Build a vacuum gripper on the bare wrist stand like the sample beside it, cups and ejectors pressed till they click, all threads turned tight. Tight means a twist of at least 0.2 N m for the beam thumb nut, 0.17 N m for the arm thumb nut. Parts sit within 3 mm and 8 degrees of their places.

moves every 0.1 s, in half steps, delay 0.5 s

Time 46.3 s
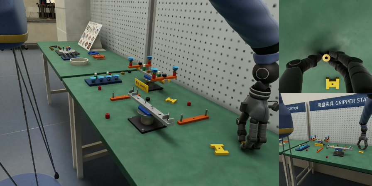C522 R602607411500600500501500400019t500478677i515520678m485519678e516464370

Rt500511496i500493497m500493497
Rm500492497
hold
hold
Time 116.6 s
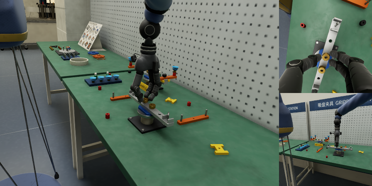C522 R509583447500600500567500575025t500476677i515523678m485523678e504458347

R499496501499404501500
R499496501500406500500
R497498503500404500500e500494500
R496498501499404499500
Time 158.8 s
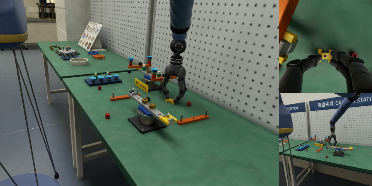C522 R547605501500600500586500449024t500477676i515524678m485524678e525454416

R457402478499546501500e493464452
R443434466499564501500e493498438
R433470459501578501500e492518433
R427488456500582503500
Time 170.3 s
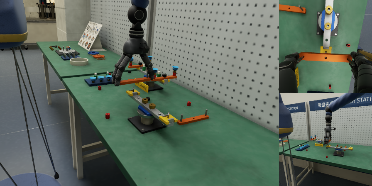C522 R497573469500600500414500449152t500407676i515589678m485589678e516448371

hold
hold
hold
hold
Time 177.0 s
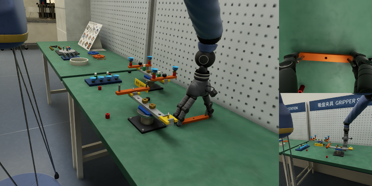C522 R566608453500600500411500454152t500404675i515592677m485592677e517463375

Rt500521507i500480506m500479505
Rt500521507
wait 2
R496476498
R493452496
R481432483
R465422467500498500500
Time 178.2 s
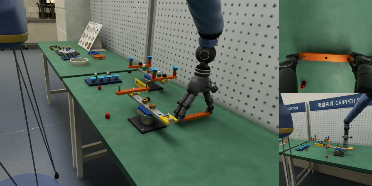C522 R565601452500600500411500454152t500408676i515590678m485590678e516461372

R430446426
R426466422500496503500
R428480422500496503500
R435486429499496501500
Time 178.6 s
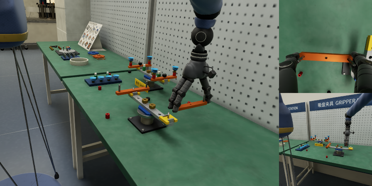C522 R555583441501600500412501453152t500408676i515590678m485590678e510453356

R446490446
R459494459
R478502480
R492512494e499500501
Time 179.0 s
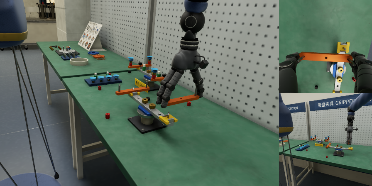C522 R540573425501600501413501450152t500408676i515590678m485590678e497450336

R499512501
R499506501499500501500
hold
hold
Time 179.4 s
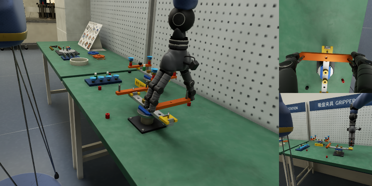C522 R530572414501600500414501449152t500408676i515590678m485590678e485452323

R497498500
hold
hold
hold
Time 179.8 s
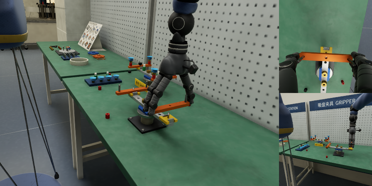C522 R530575413500600499414500449152t500408676i515590678m485590678e486452323

hold
R496502504t500520507i500480506m500479506
R496510504
R496512504
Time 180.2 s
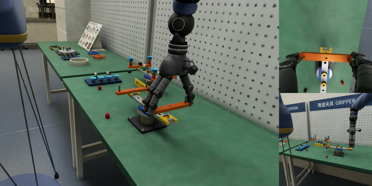C522 R530575413500600499414500449152t500408676i515590678m485590678e486452323

R497512503
R497520500
R497526500
R497522500
R499512501500500497500
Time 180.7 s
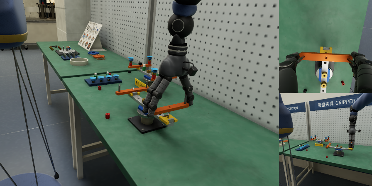C522 R530576414500600499414500449152t500408676i515590678m485590678e486452324

R496506501
hold
hold
hold
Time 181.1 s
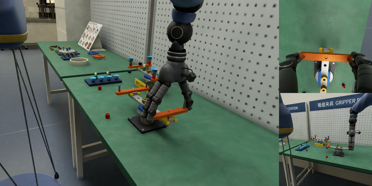C522 R530582414500600499414499449152t500408676i515590678m485589678e488454325

Rt500510503i500490503m500490503
Rt500499500i500499500m500499500
Rt500499499i500501499m500502500
R497490500t500498499i500503499m500503500
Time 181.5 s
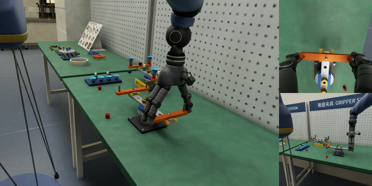C522 R530584414501600499414500449152t500408676i515590678m485589678e488454325

R497470500t500498499i500503499m500503499
R497448503500500500500t500494497i500506497m500506496
R497438503t500495497e490482490
R496442501501500501500t500497498m500504498
R497464500
hold
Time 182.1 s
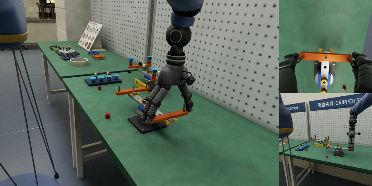C522 R530583414501600499414500449152t500405675i515593677m485593677e487454325

R499496501
hold
R497492503t500505503i500495503m500494503
R496474507500502500500t500513504i500487504m500486504
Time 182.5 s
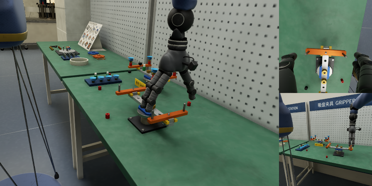C522 R530571414500600500414501449152t500400672i515598674m485599674e485451322

R494458517500506500500t500512504i500487504m500487504
R489468552500520500500t500507502i500491502m500491502
R484488587500534500500t500499501i500488501m500488501e552486561
R482500614499542501500t500501500i500488500m500488500e571480587
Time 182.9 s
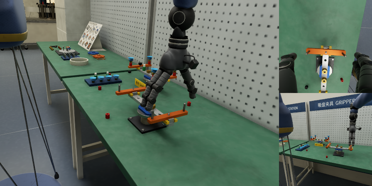C522 R530571414500600500414500449152t500400672i515598674m485598674e485451322

R480502624500548500500t500508500i500489500m500489500
R477504627500550500500t500511500i500489500m500490500
R474504624501548499500t500511500i500489500m500489500e563498603
R474502624501548499500t500509500i500489500m500489500e558498605
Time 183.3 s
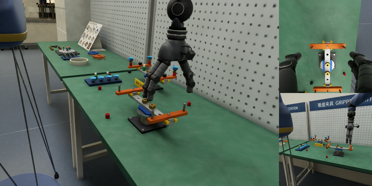C522 R529565422500600501409500459149t500412677i515584678m485584678e487450325

R476504625503550500500t500509500i500489500m500489500e553504607
R477506627503550500500t500509500i500489500m500489500e548506611
R479512623500548500500t500509500i500489500m500489500e544512613
R480540607500542500500t500510500i500488500m500489500e536530601
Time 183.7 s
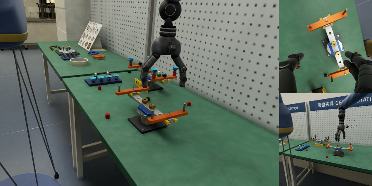C522 R525566448500600499400500494125t500421677i515568678m485569678e503446346

R484572587503534500500t500510500i500488500m500488500e525550587
R486586566503528500500t500510500i500488500m500488500
R490582554501522499500t500510500i500488500m500488500
R491570539501516499500t500510500i500488500m500488500
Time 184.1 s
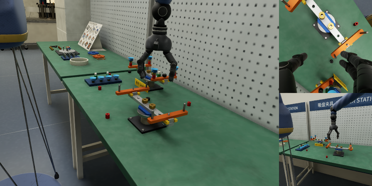C522 R520568475500600499405500531100t500433677i515555678m485555678e516446372

R491554531501512499500t500511500i500487500m500487500
R494534517501508499500t500512500i500494500m500494500
R497520506t500512500i500495500m500494500e500512500
R499512499t500513500
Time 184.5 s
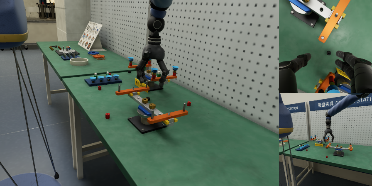C522 R517584494499600499416500554073t500445677i515540678m485541678e522454394

R499508499t500505499m500498499
R497504500t500505498i500495498m500495498
Rt500505500i500499500m500499500
Rt500505499i500497499m500497499
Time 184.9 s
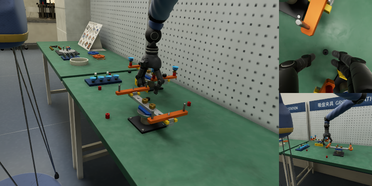C522 R516595500500600499420500560047t500459677i515528678m485529678e524463403

Rt500511497i500492498m500493498
Rt500502500i500501500m500502500
Ri500504501
R499500501m500505502
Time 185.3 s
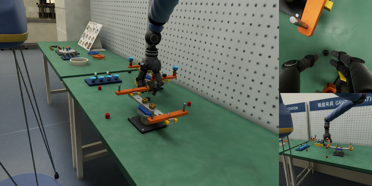C522 R516597499500600500420500560033t500468676i515524677m485524677e524464403

R500514500
R499528499
R499532499
R497530500
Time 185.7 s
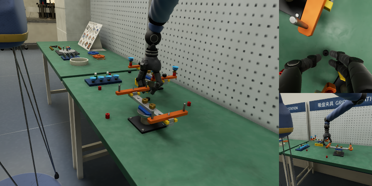C522 R516597499500600500420500560024t500475675i515522677m485522677e524464403

R497524500501500499500
R497514500
R497506500
R497502500
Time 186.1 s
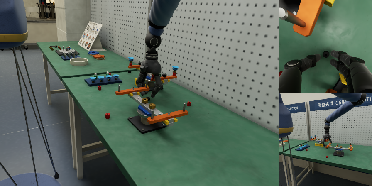C522 R516601499500600499420500560029t500474676i515525678m485526678e524466403

hold
hold
hold
Rt500503500i500496500m500495500
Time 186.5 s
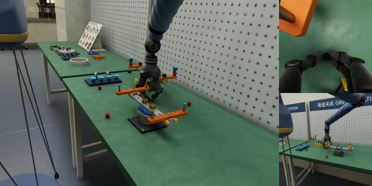C522 R517606499500600500420500560029t500474676i515525678m485526678e523470403

Rt500504500
Ri500495500m500495500
Rt500504500i500495500m500495500
Rt500504500i500495500m500495500
Rt500504500i500495500m500495500
Rt500504500i500495500m500495500
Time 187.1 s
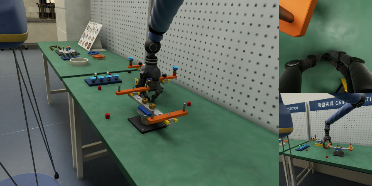C522 R517606499500600500420500560026t500475676i515524678m485523678e523470403

Rt500499500i500499500m500499500
Rt500503499i500498499m500497499
Rt500508497i500495498m500494497
Rt500510496i500494497m500493497
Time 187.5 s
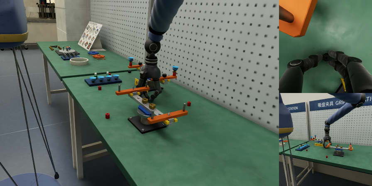C522 R517606499500600500420500560016t500480676i515518678m485518678e523470403

hold
Rt500509497i500493498m500493498
Ri500493498
hold
R497494500
R497476500e501482499
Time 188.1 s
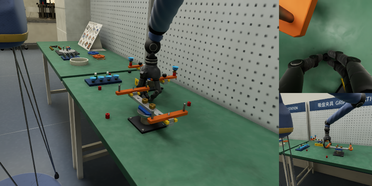C522 R517607499500600500420500560012t500481676i515516678m485516678e523470403

R497452497500496500500
R499428487500484500500
R501414475499472499500
R504400466499464499500
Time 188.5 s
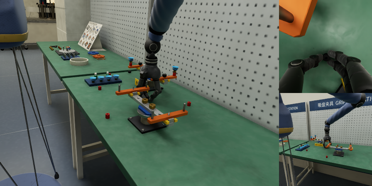C522 R517606499500600500420500560012t500482676i515516678m485516678e523470403

R504394458499458501500
R505394451499450501500e485430437
R506404445499440501500e482434440
R507438435497430500500e479458434
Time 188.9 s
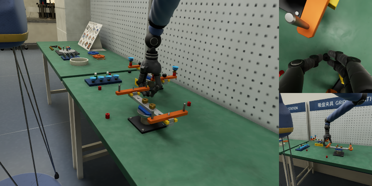C522 R517598498500600500417500556012t500482676i515516678m485516678e523464400

R510474427497422500500e476480426
R510498421497420500500e475496430
R512496420497420500500e472496424
R509498422499418501500e469498424
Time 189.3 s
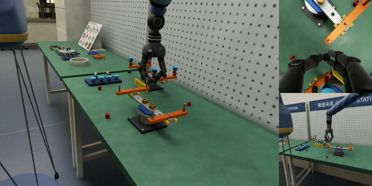C522 R518576488501600501404501527012t500482676i515516678m485516678e521450388

R508500424499418501500e468500426
R509498425497422500500e468500428
R509496425499422499500e465502434
R508500424497422500500e463504433
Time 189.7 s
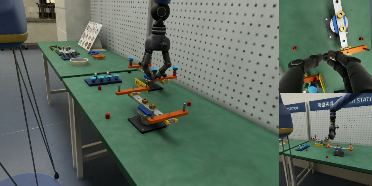C522 R520568473501600500404501471012t500482676i515516678m485516678e516443372

R510498424499422499500e459506431
R509498425499422499500e459508434
R509498425497422500500e459508437
R509498425497420500500e459508442
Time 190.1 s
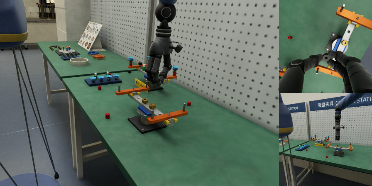C522 R523568456500600500438500421012t500482676i515516678m485516678e509442356

R507498427497422500500e455512438
R509496428500424500500e453512442
R506500434499430501500
R506498445499442499500
